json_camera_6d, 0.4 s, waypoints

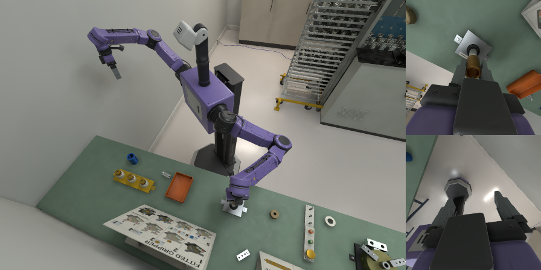R -524 -380 1093, 7 58 81, -49 -69 53, 94. L 157 316 874, 7 58 81, -99 10 1, 34. Base. Camera 1021, -7 -58 -81
{"right": {"position": [-0.524, -0.380, 1.093], "rotation": [-0.871, 0.430, -0.237, -0.486, -0.691, 0.534], "gripper": 0.094}, "left": {"position": [0.157, 0.316, 0.874], "rotation": [0.077, 0.809, -0.583, -0.995, 0.101, 0.008], "gripper": 0.034}, "base": [0.000, 0.000, 0.000]}

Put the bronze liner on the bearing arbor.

{"right": {"position": [-0.524, -0.380, 1.093], "rotation": [-0.871, 0.430, -0.237, -0.487, -0.691, 0.534], "gripper": 0.094}, "left": {"position": [0.159, 0.331, 0.895], "rotation": [0.078, 0.808, -0.584, -0.995, 0.101, 0.007], "gripper": 0.023}, "base": [0.000, 0.000, 0.000]}
